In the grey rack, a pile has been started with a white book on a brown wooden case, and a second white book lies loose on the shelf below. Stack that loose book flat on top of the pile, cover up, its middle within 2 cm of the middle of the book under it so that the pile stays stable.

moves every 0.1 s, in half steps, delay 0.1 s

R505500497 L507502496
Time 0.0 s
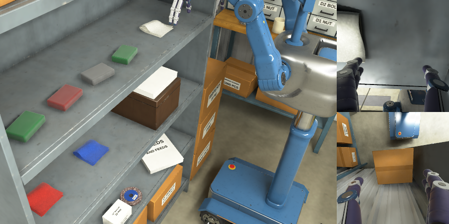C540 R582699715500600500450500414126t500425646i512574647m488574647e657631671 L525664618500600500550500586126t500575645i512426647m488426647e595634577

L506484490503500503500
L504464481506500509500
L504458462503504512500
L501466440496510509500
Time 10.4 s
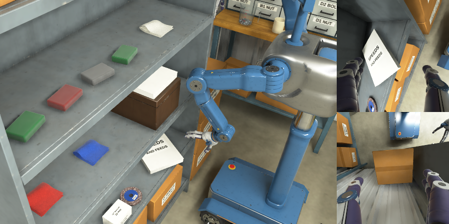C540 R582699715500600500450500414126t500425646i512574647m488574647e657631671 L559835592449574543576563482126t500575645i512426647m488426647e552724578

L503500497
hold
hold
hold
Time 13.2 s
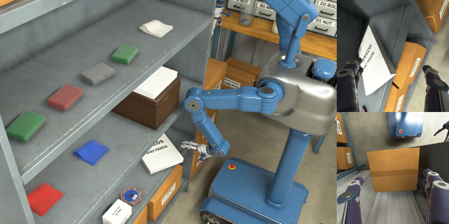C540 R582727715500600500450500414126t500425646i512574647m488574647e656660672 L552855594440564549567573487126t500575645i512426647m488426647e551749575

L437426520520504534500
L439430520520504534500
L440440517520506534500
L436454516518506535500
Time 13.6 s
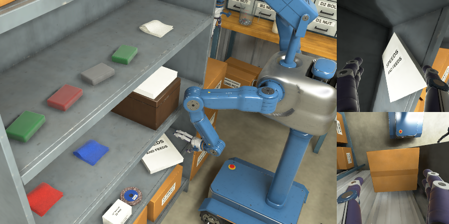C540 R582727715500600500450500414126t500425646i512574647m488574647e656660671 L538839599429540558547588496126t500575645i512426647m488426647e549743569

L433470513518508535500
L431488511516508535500
L426498510514508536500
L424504509512508536500
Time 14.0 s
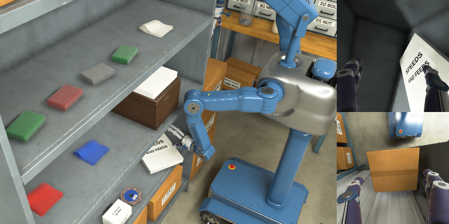C540 R582727715500600500450500414126t500425646i512574647m488574647e656660671 L523834602426514566523597506126t500575645i512426647m488426647e549746567

L420506510510508537500
L418504516510508537500
L417500523510508535500
L433494523506506527500
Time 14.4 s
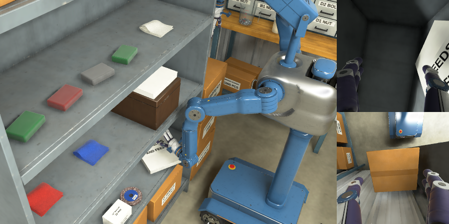C540 R582727715500600500450500414126t500425646i512574647m488574647e656660671 L503834606432485571494599515126t500575645i512426647m488426647e554762569

L452488523504504520500
L476490514502500510500
L495494503
hold
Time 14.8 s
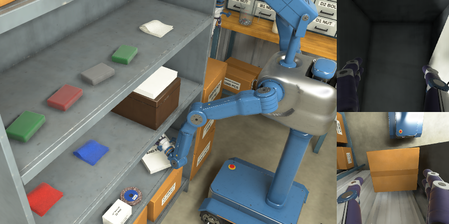C540 R582727715500600500450500414126t500425646i512574647m488574647e656660671 L496833609435477572485597517126t500575645i512426647m488426647e556767570

L504498499
Lt500507496i500502499m500502499
Lt500516490i500510502m500510502
Lt500520487i500513503m500513503
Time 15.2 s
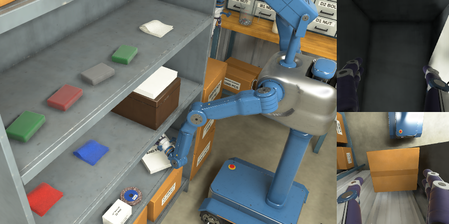C540 R582727715500600500450500414126t500425646i512574647m488574647e656660671 L496833609434477572485597517126t500581642i512429647m488429647e556767570

Li500514503m500514503
Li500512502m500512502
Li500510500m500510500
Li500508500m500508500
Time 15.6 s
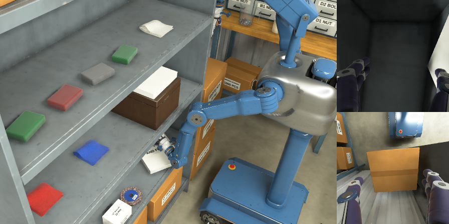C540 R582727715500600500450500414126t500425646i512574647m488574647e656660671 L496833609434477572485597517126t500595632i512443650m488443650e556767570

Li500507499m500507499
Li500507499m500507499
Li500507498m500507498
Li500507498m500507498
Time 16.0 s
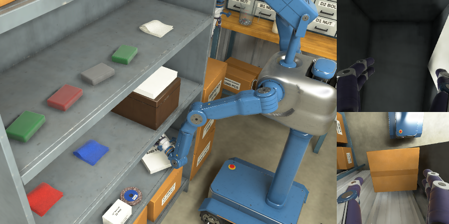C540 R582727715500600500450500414126t500425646i512574647m488574647e656660671 L496833609434477572485597517126t500596632i512452649m488452649e556767570

Li500506498m500506498
hold
hold
hold
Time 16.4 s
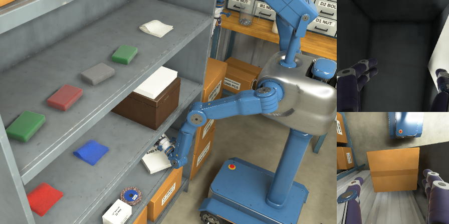C540 R582727715500600500450500414126t500425646i512574647m488574647e656660671 L496833609434477572485597517120t500596632i512459646m488459646e556767570

L504494499
Lt500500501
hold
hold
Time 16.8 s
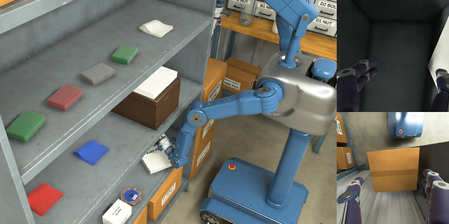C540 R582727715500600500450500414126t500425646i512574647m488574647e656660671 L496833610434477572485597517120t500596632i512459646m488459646e556766570

Lt500502498
hold
L500496508t500502498
L496496528
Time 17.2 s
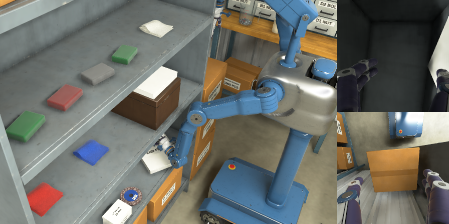C540 R582727715500600500450500414126t500425646i512574647m488574647e656660671 L496833610434478572485597517122t500598631i512459646m488459646e556766570

L491498553
L488498574
L486498585498500500500
L485498587
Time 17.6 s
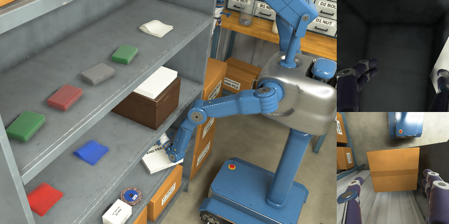C540 R582727715500600500450500414126t500425646i512574647m488574647e656660671 L493833622435477572485597517122t500598631i512459646m488459646e558768576

L486496585
L490496576500500498500
L491498568497500497500
L492506555495500495500
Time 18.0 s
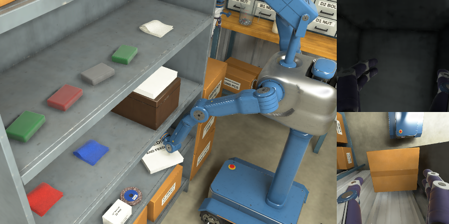C540 R582727715500600500450500414126t500425646i512574647m488574647e656660671 L489834640435478572485597517123t500598631i512459646m488459646e562772584

L494512538490500492500
L499520521487500487500
L498524511485500487500
L501522506487500489500
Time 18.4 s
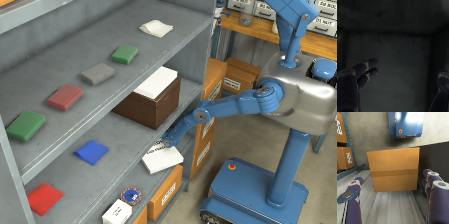C540 R582727715500600500450500414126t500425646i512574647m488574647e656660671 L486839649434487574492599510123t500598631i512459646m488459646e566776587

L505512497490500490500t500499501
L512506479t500497502
L516502460495500495500t500496503
L519500447t500497503
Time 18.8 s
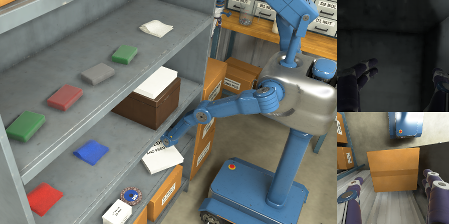C540 R582727715500600500450500414126t500425646i512574647m488574647e656659671 L485842648433494574496600504114t500590637i512459646m488459646e566777587

L521498440498500498500t500498502
L522496436t500502499
L521496430t500509493
L520498426t500518486
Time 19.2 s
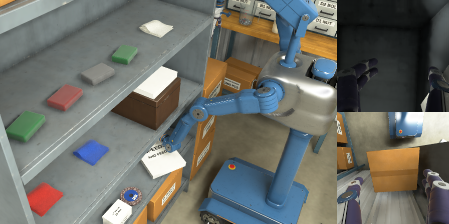C540 R582727715500600500450500414126t500425646i512574647m488574647e656660671 L488842635433496574497600503109t500585641i512459646m488459646e560769583

L520502426t500522482
L519506430t500519484
L518510436t500517486
L518512443
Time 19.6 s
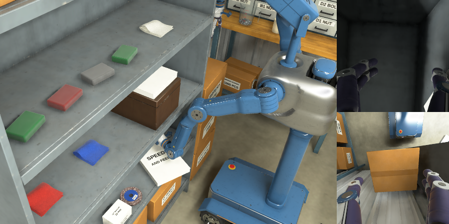C540 R583727715500600500450500414126t500425646i512574647m488574647e656659671 L491841623433495574497600504116t500592636i512459646m488459646e557766578

L516512451t500514489
L515514458t500515487
L513514466t500516486
Lt500515486
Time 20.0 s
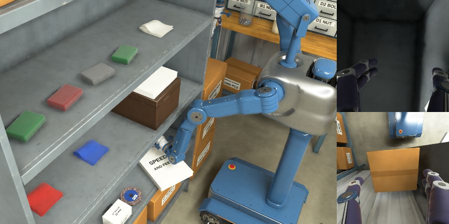C540 R583727715500600500450500414126t500425646i512574647m488574647e656660672 L493841615433494574497600504115t500591637i512459646m488459646e556765573

Lt500514487
Lt500514488
Lt500513488
L508504488498500500500t500487505i500499500m500499500
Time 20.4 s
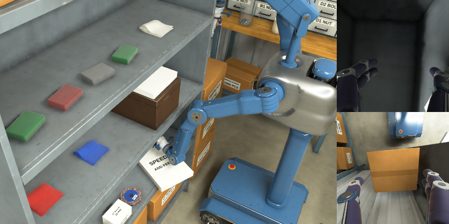C540 R583727715500600500450500414126t500425646i512574647m488574647e656660672 L493841614433495574497600505111t500587638i512459646m488459646e556765572

L513488485503500505500t500475508
L516468482511500512500
L515444484516500517500t500476504
L517452467513500513500t500481501
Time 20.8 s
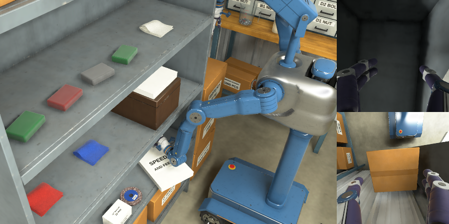C540 R582727715500600500450500414126t500425646i512574647m488574647e656660671 L495837612433488573492599510090t500565645i512459646m488459646e555765571

L517476439506498507500t500484500
L515498413500498500500t500487500
L515506402498498498500t500494500i500505500m500505500
L518508398495498497500i500499500m500499500
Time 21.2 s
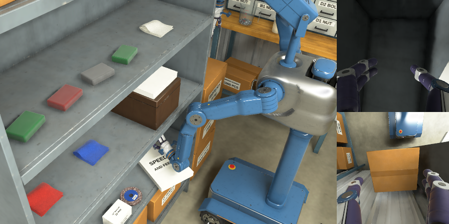C540 R582727715500600500450500414126t500425646i512574647m488574647e656660671 L498833596432483572489599513070t500546645i512459646m488459646e553763561

L522506397495496497500i500501500m500501500
L522504399495496497500t500498500i500498500m500498500
L522506399495496495500
L524508398495496495500t500498500
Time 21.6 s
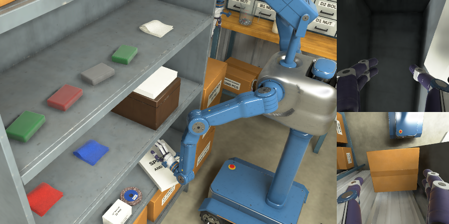C540 R582727715500600500450500414126t500425646i512574647m488574647e656660672 L501835576430487571491599509069t500545645i512459646m488459646e553763551

L527506400495496495500i500499500m500499500
L527506402495496495500
L529508399494496493500
L531512401492496494500
